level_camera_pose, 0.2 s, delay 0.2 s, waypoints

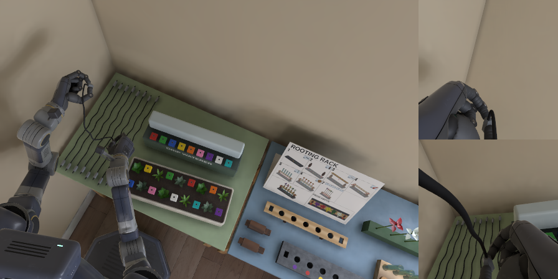R -290 1246 454, -58 71 40, 59 3 80, 2, tips 19 33 107, 18 57 108, 6 44 64, -10 41 57, -22 41 52. L -308 933 536, 75 47 47, 34 34 -88, 2, tips 18 -34 107, 19 -58 108, 7 -45 62, -10 -43 55, -22 -42 51. Base. Camera 1477, 8 93 36, 100 -8 0
R427812364442571540559503580002t500500500i500500500m500500500r500500500l500500500 L423733384575547547534534412002t500500500i500500500m500500500r500500500l500500500 B500500500

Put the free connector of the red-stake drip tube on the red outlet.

R437798365455575549579507561000t501519488i504484489m500500499r500501499l500500499 L415755383574550546536529411000t501491496i501509496m500500501r499501500l501501501 B501500500
